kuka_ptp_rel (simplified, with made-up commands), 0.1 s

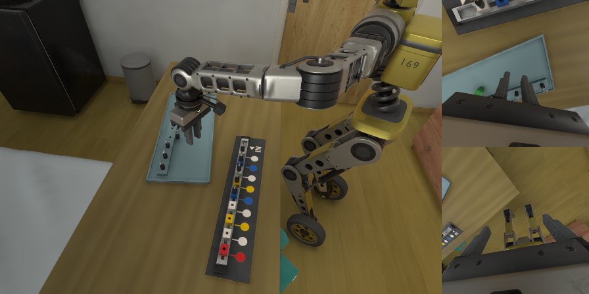R joints 123 18 -87 98 -57 98 -97, 341 -16 300, 0 0 -100, 0 -100 0, 110. L joints -6 100 -6 81 -78 81 -11, 350 586 97, -1 0 -100, 1 100 0, 24. Torso joints 367. Base. Camera -30 984 641, 39 -56 -73, -81 -59 1

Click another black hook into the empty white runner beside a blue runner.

R: PTP_REL {A1 0.04, A2 -0.03, A3 0.03, A4 -0.14, A5 0.05, A6 0.09, A7 -0.07}
L: PTP_REL {A1 -6.67, A2 3.17, A3 3.40, A4 -1.41, A5 3.52, A6 -2.48, A7 3.15}
